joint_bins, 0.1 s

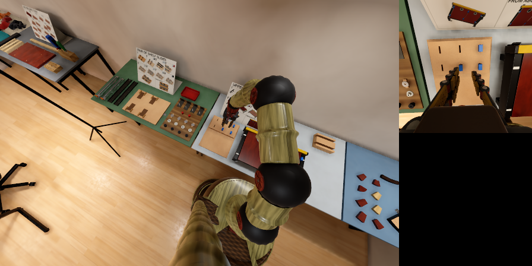R joints -25 31 38 83 -1 29 26, 554 243 128, 0 -1 -100, 0 -100 1, 34. Torso joints 425. Base. Camera 32 223 1053, 36 18 -92, 44 -90 0

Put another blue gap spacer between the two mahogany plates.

128 134 129 124 128 125 128 65 128 128 128 128
